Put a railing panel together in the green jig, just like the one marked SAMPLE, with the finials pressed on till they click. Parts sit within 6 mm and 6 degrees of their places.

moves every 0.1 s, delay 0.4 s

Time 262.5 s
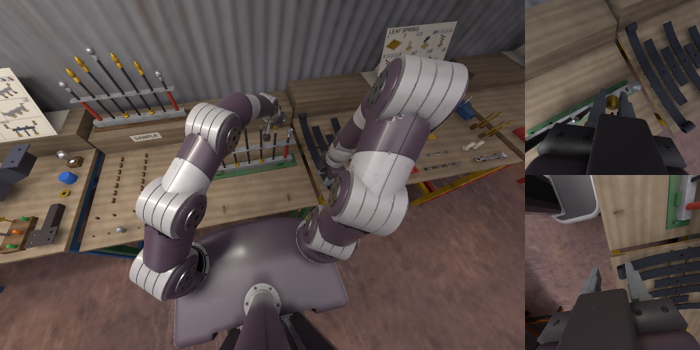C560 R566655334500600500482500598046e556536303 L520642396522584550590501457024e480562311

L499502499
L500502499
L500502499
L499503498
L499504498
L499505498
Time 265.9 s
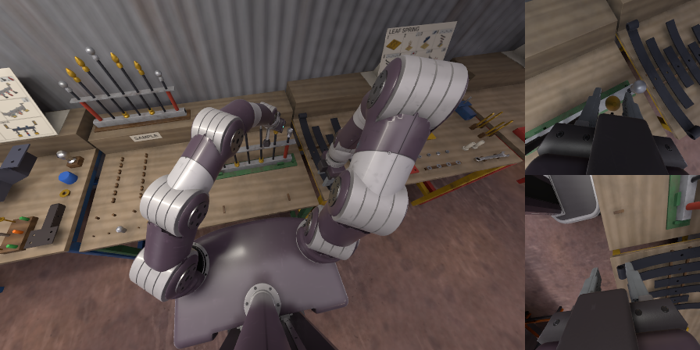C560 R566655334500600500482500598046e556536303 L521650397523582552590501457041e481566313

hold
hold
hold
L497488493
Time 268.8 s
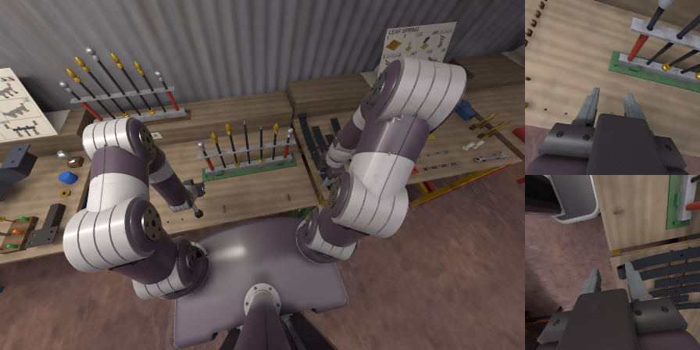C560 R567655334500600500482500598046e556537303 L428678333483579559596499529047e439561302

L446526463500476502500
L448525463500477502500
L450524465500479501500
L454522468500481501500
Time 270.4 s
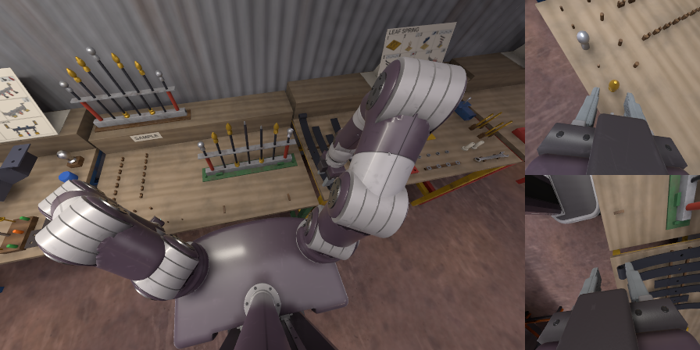C560 R567655334501600500482500598046e556537303 L375705298445577532549500587047e399592285

L491512505
L496505502
hold
hold
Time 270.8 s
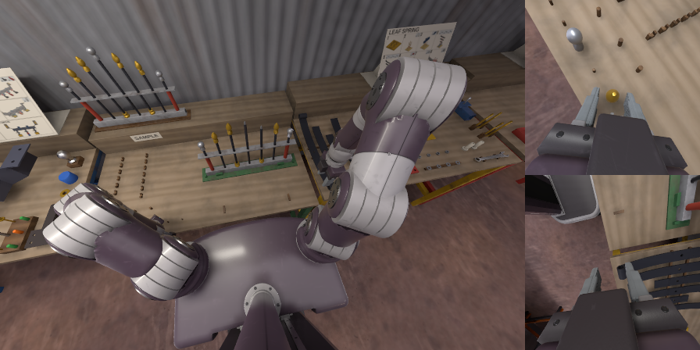C560 R567655334500600500482500598046e556537303 L369713302444577532549500587047e397600286

L501498499500500501460
L501499499500500501460
L500499499500500500468
hold
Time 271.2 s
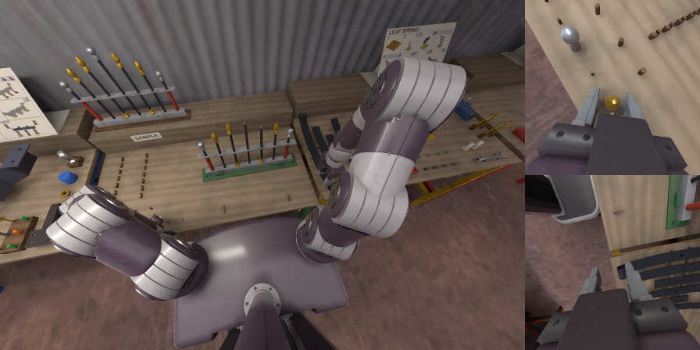C560 R567655334501600500482500598046e556537303 L366717304445577532549500587047e396604287

hold
hold
hold
L501499500
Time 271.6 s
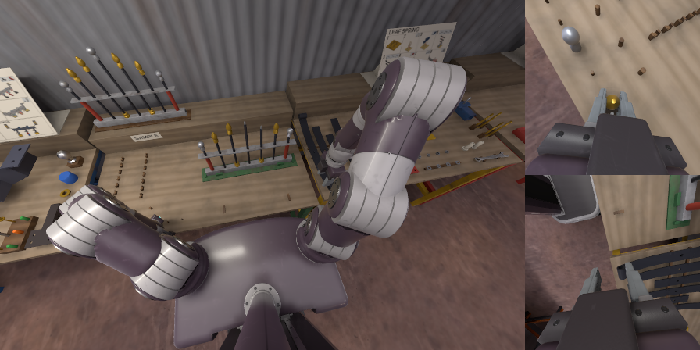C560 R567655334501600500482500598046e556537303 L366717304444577531549500587023e396604287

L502500500
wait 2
L501494500
L501488500
L501477500
L504466501
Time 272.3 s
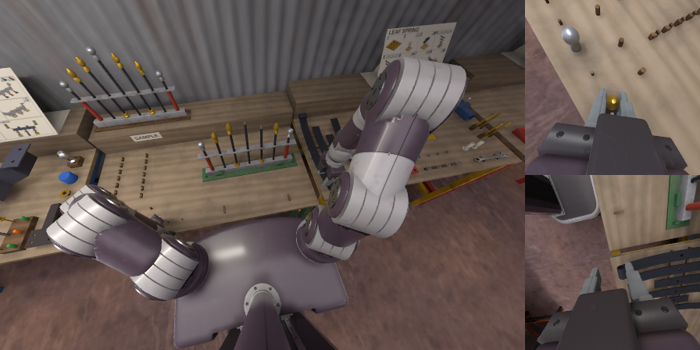C560 R567655334501600500482500598046e556537303 L366717304444577531549500587023e397604287

L513457505501502500500
L523452509502504499500
L531449513502506499500
L537448516503508498500
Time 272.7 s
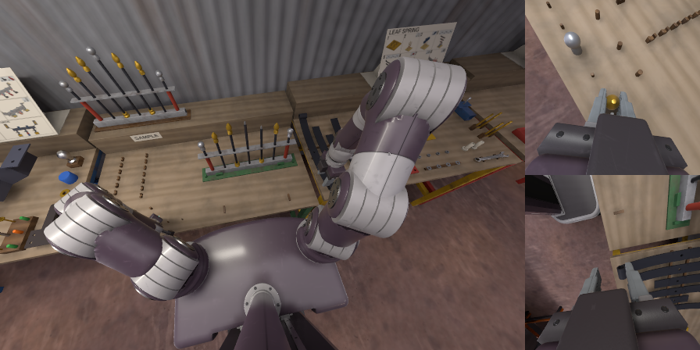C560 R567655334501600500482500598046e556537303 L367712304444577531549500587023e397599287

L539448516503509498500
L539448516503510498500
L540448516503511498500
L540448517503511497500
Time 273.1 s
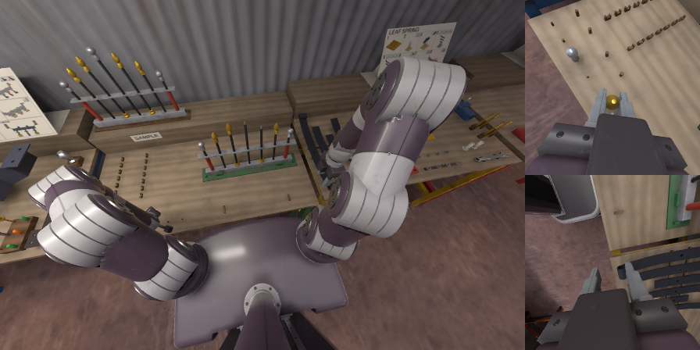C560 R567655334501600500482500598046e556537303 L375693307447577535554498584023e404579288

L542449519502512497500
L544451521502513497500
L545453523502515497500
L547456525502516497500
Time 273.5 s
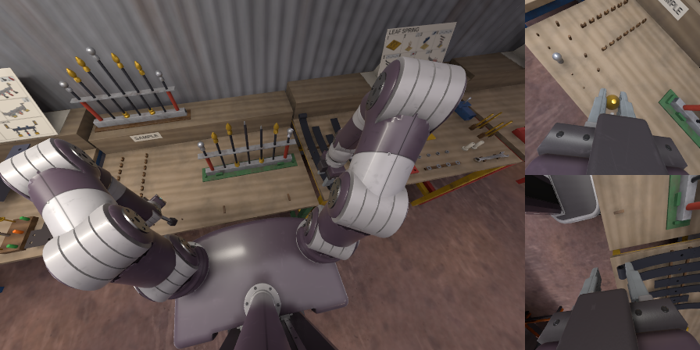C560 R567655334501600500482500598046e556537303 L390674313453577544563494578023e420558286

L549460528501517497500
Re500500499 L552463530501518497500e522480479
L553468533501520497500
L554472536501521498500
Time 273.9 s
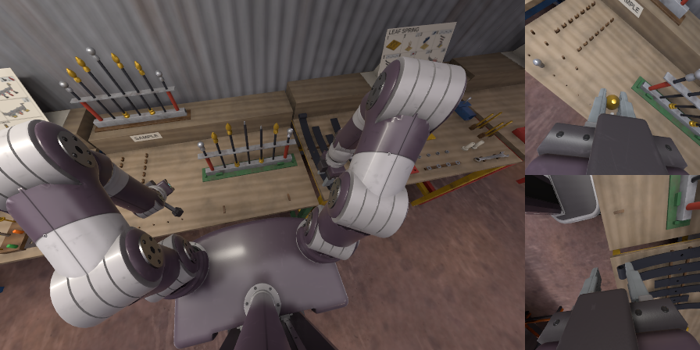C560 R567655334501600500482500598046e556537303 L410651323466577554577489563023e438539276

L556476538500520499500
L557480539500519499500
L558485540501518499500
L558489541501516499500
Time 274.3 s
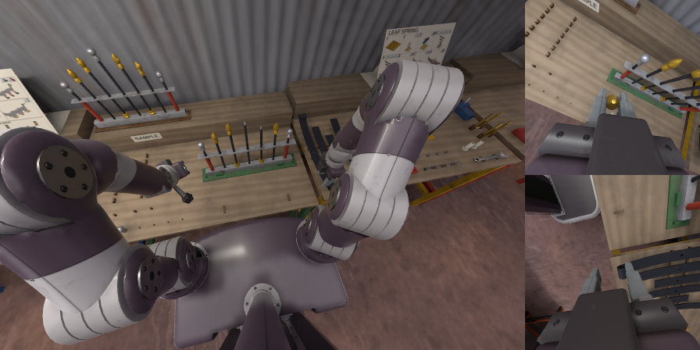C560 R567656334501600500482500598046e556538303 L430636335483578561589486543023e449531267

L557493542501515499500
L557495542501513499500
L557496542501512499500
L556496541501511500500
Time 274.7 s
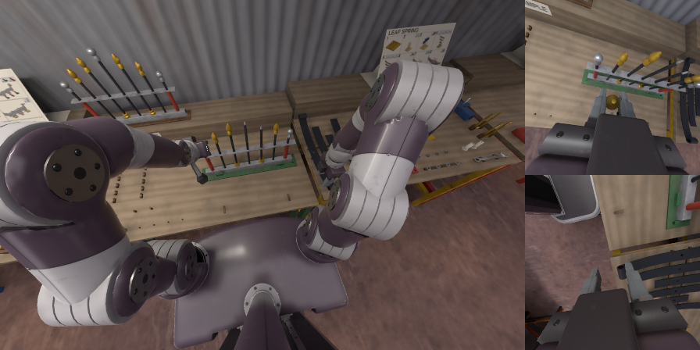C560 R567656334501600500482500598046e556538303 L453628351500578563597486517023e452530270

L553496539501509501500
L549497537502507503500
L544501534503505506500
L538505533505503510500
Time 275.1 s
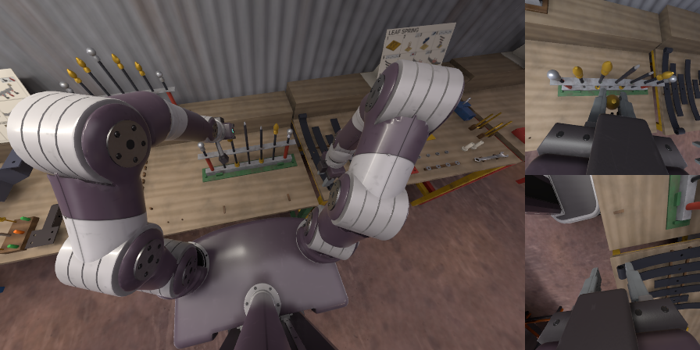C560 R567656334501600500482500598046e556538303 L475627369512578561599486499023e458534284

L527510526506501510500
L514515514
L505512505503500502500
L501505500
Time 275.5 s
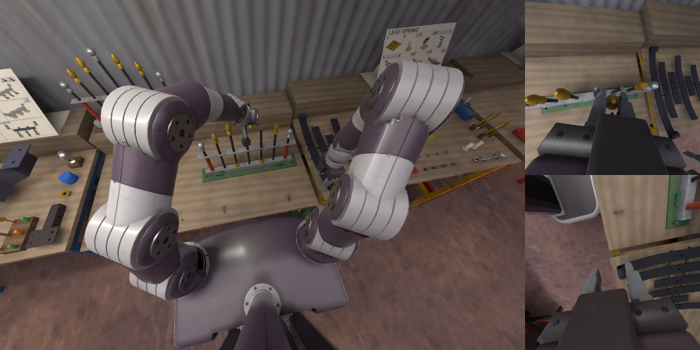C560 R566656334501600500482500598046e555538303 L495627385514579560599491488023e467543296

hold
hold
hold
L499500500
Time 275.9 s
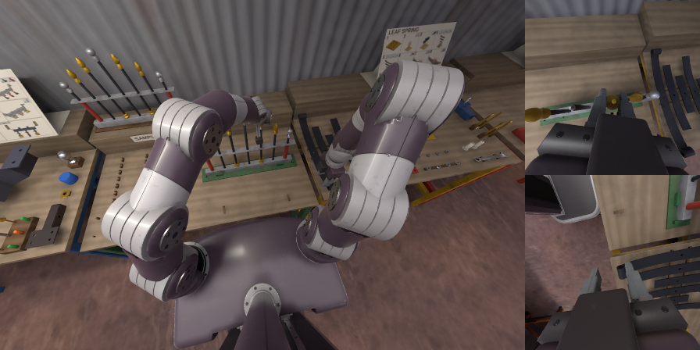C560 R566656334500600500482500598046e555538303 L502633392507576564599501487023e474552301

L499500500
L500500500
L500501500
L500502500
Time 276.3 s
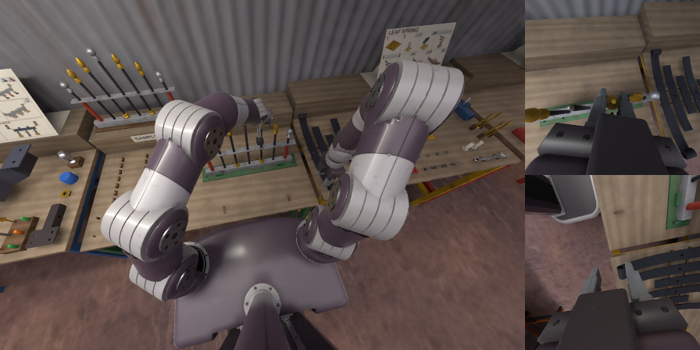C560 R566656334500600500482500598046e555538303 L503633393507576565599502487023e474553302

L499503500
L499504499
L499505498
L499504498
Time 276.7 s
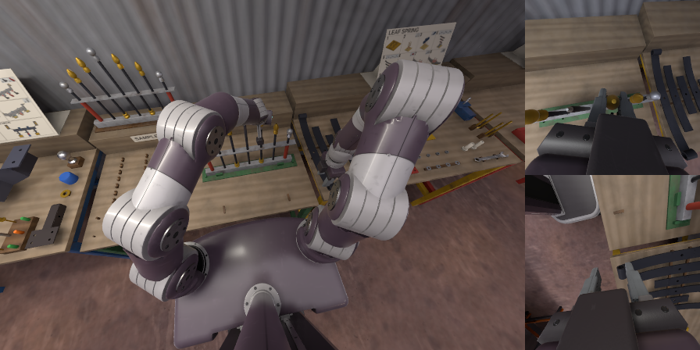C560 R566656334500600500482500598046e555538303 L503634393507576564599502487023e475553302

L499504498
L499504499
L499504499
L499504499
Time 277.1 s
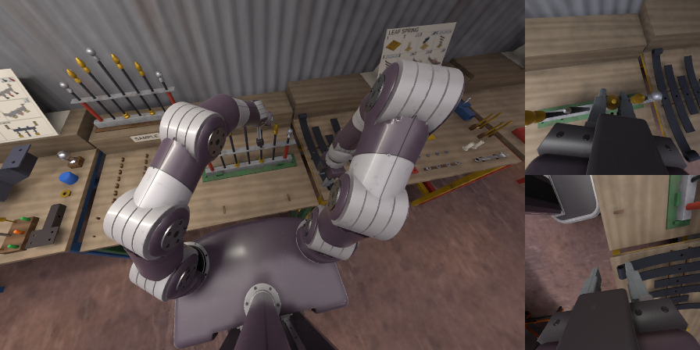C560 R566656334500600500482500598046e555538303 L503636393507576564599502487023e475555303

L499504498
L499505498
L500504499
L499506498
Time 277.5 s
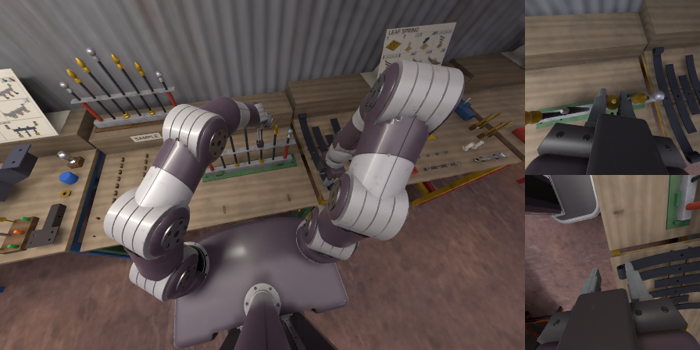C560 R566656334500600500482500598046e555538303 L503639393507576564599502487023e475556303

L499508498
L498511498
L498513499
L498515499
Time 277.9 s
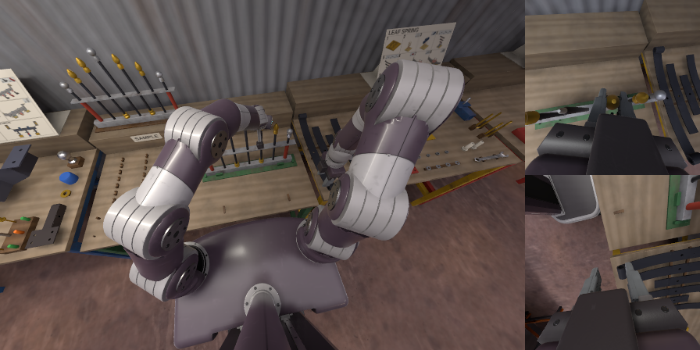C560 R566656334500600500482500598046e555538303 L503640394507576565599501487023e475558304

L498517499
L498500500499500500500
hold
hold
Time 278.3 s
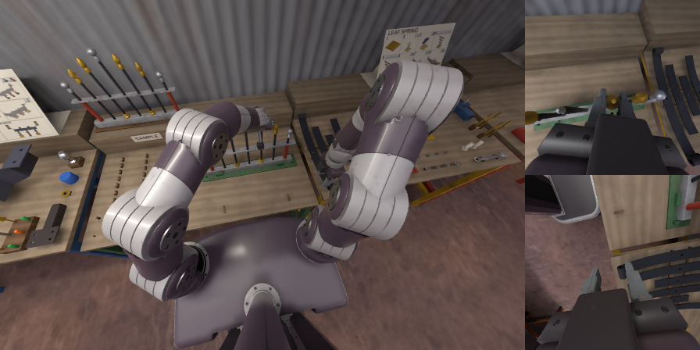C560 R566656335500600500482500598046e556538304 L503640394508575566599501487023e475559304

L499499498
hold
hold
L499500499499500500518
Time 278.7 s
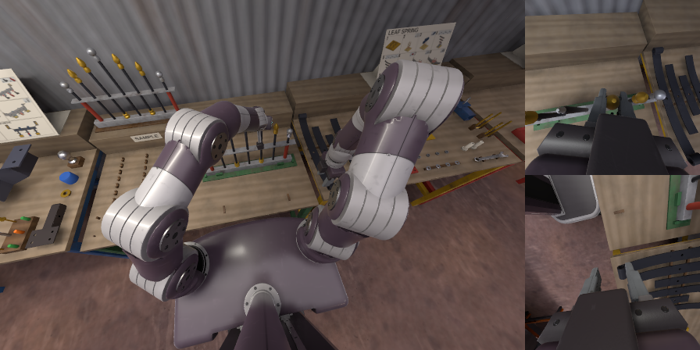C560 R566656334500600500482500598046e555538303 L503640394508575566599501487023e475558304

L498500498498500500500
hold
hold
hold
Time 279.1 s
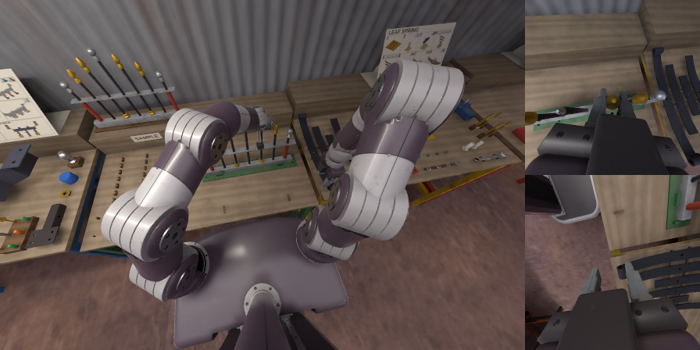C560 R566656334500600500482500598046e555538303 L503640394508575566599501487023e475558303

hold
hold
hold
hold
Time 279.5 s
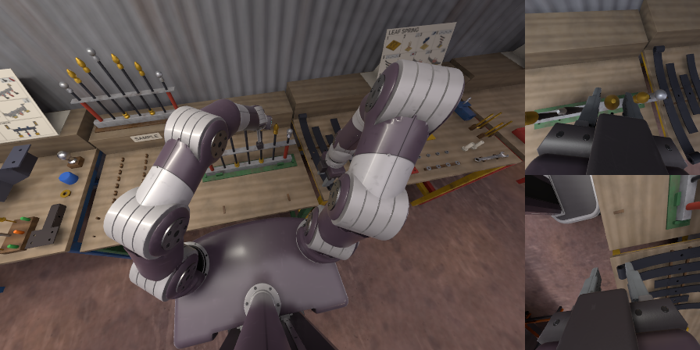C560 R566656334500600500482500598046e555538303 L503641393508576564599501487041e475557304

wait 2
L497489490
L495480480
L490476471499501498500
L484480467498501495500
L474495469496500491500
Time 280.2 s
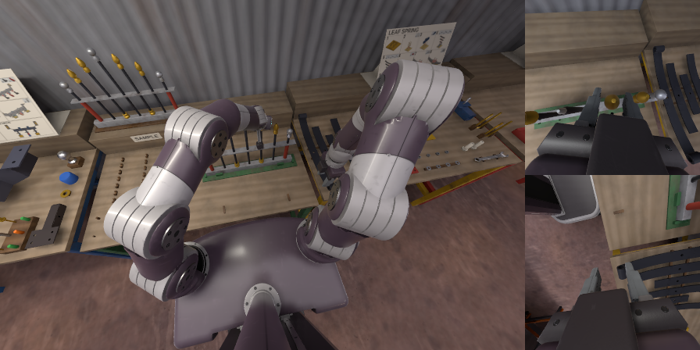C560 R566656334500600500482500598046e555538303 L503641393508576564599501487041e475557304

L465511473495498489500
L456520474496494492500
L449524472498491496503
L446524470500490499500
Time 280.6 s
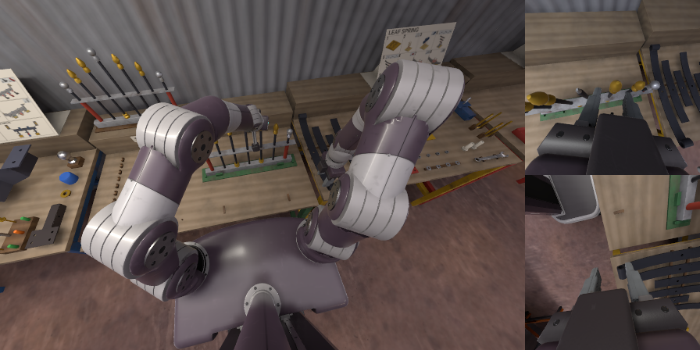C560 R566656334500600500482500598046e555538303 L499632383511576564599497486041e470548294

L449522470500490500500
L468515480499493500500
L488506493
hold
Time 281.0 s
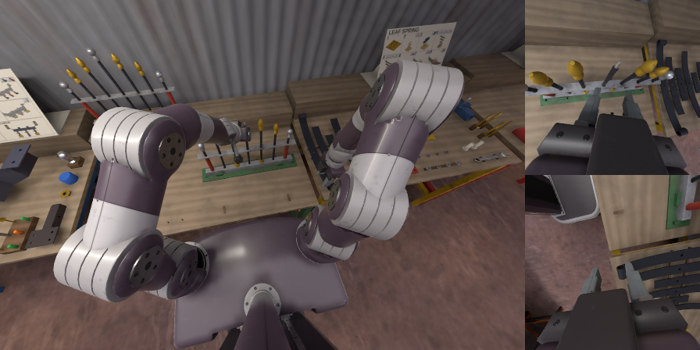C560 R566656334500600500482500598046e556538303 L482639372515578561599485493044e461546287

L500500500
hold
hold
L500499498e501498502
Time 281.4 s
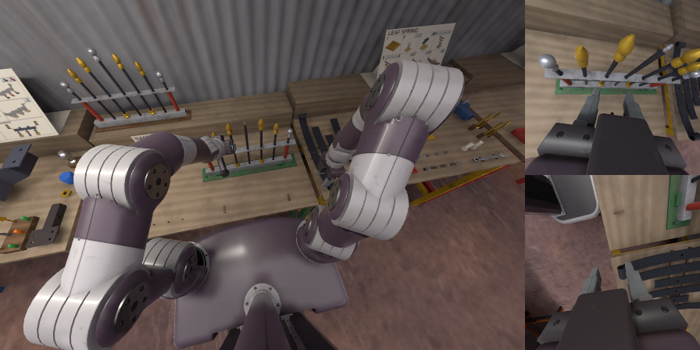C560 R567656335500600500482500598046e556538304 L469645365510577562599485503044e456552280

Le502491509
Le500500500
Le501493508
Le501491509
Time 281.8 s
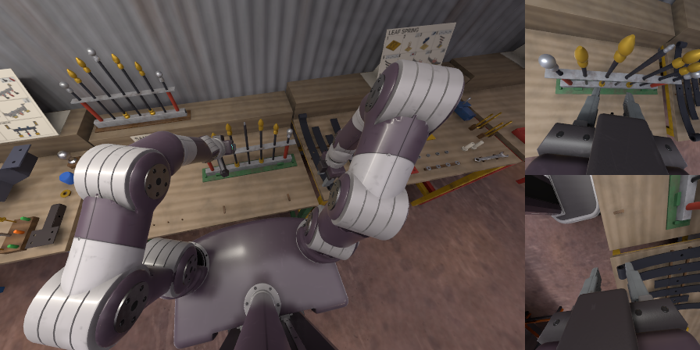C560 R567656334500600500482500598046e556538303 L469645365510578562599485503044e456552280

L488505493500497500500
L467515482500492500500
L450522473501488500500
L444524470501485501500
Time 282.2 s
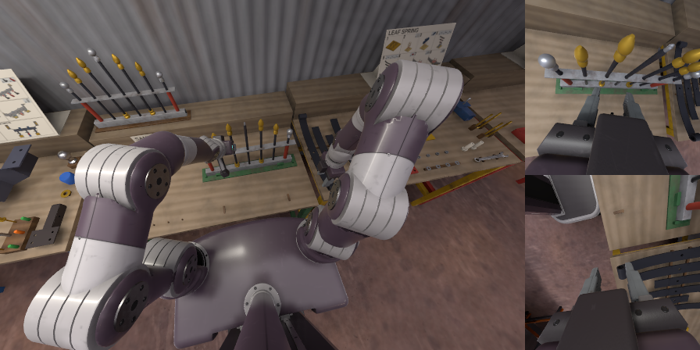C560 R566656334500600500482500598046e556538303 L469646365510578562599485503044e456552280

L443525470500483501500
L444524471500483501500
L443524470500482501503
L443525469500481501500
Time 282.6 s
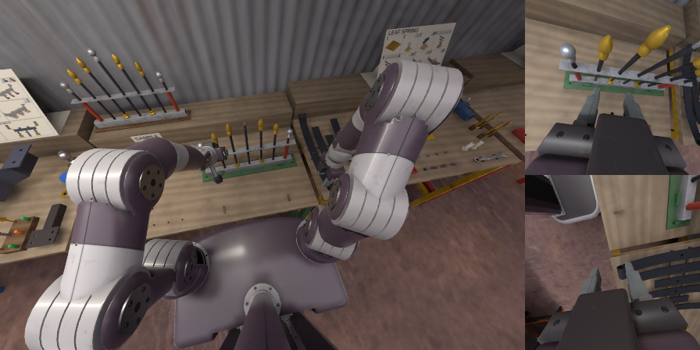C560 R566656334500600500482500598046e556538303 L458651359505578563598484512044e453552279

L443525468500481501500
L444524468500482502500
L444524468499482503500
L444524468498482504500
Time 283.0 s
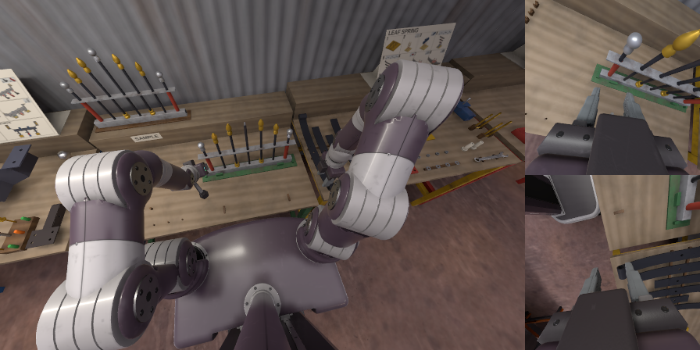C560 R567656334500600500482500598046e556538303 L435661347489577562592485535047e447555279

L445524468498483504500
L445525468498483503500
L445524468498483503503
L446524467498483503500
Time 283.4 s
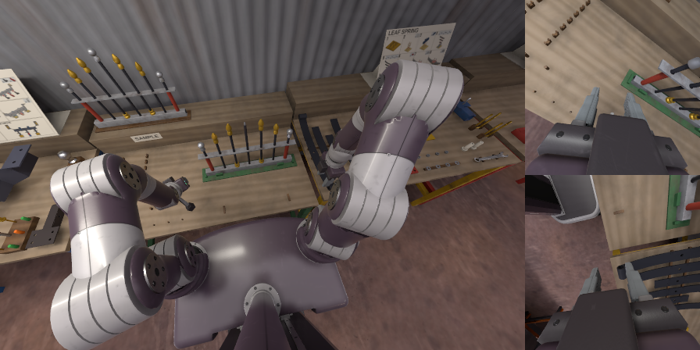C560 R567656334500600500482500598046e556538303 L411672334473577557581486557047e437562281

L446524467498484503500
L446523467497485503500
L447523467497486503504
L447523467497487503500
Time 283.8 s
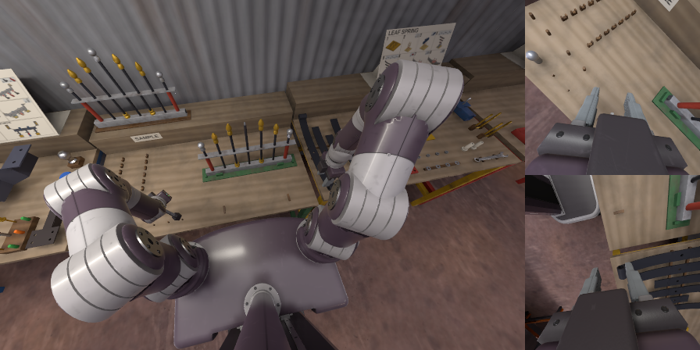C560 R567656334500600500482500598046e556538303 L389683321458577547566490575047e425571281

L449522468497488502500
L453521470497490502500
Re500500499 L459518475498492502500e447513504
L468514480498494502500
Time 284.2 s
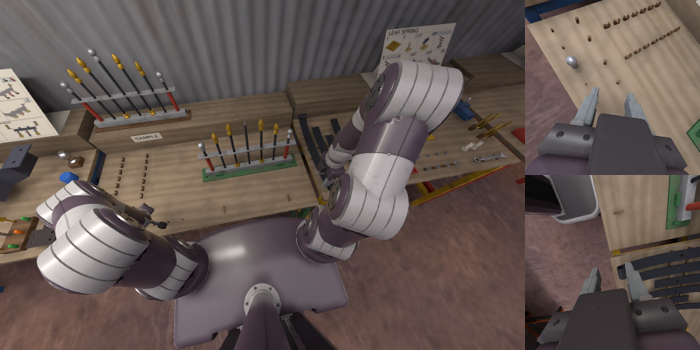C560 R567656334500600500482500598046e556538303 L369692309448577536551494586049e413582278

L478511485498495501500
hold
L499498498
hold
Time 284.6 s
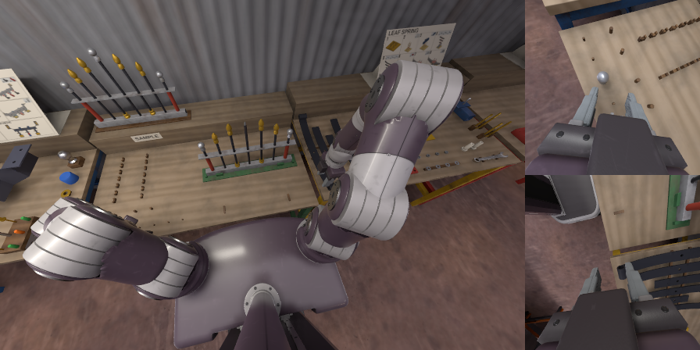C560 R567657334500600500482500598046e556538304 L346702296441577525537498593051e398591275

hold
hold
hold
L501499501
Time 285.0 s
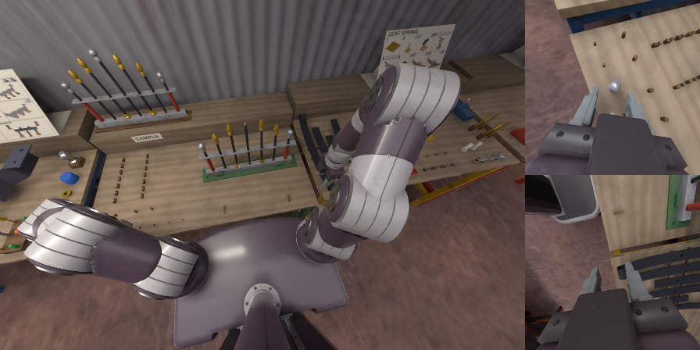C560 R567657334501600500482500598046e557539303 L341706292440577521533500595051e392594275

L501499501
hold
hold
Re498504494 L496508503
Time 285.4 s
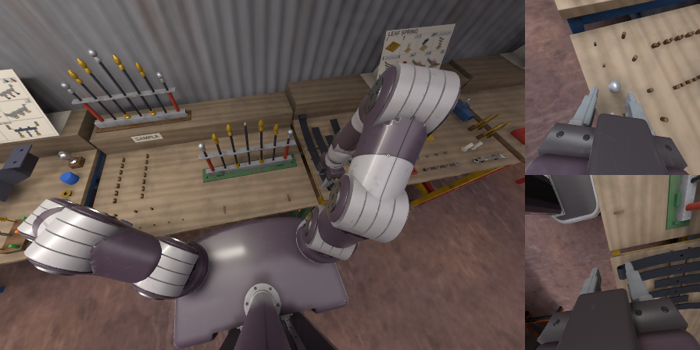C560 R567657334501600500482500598046e556539303 L341706292439577521532500595051e392594275

L490516506
L485522507
L482522507
L487519505
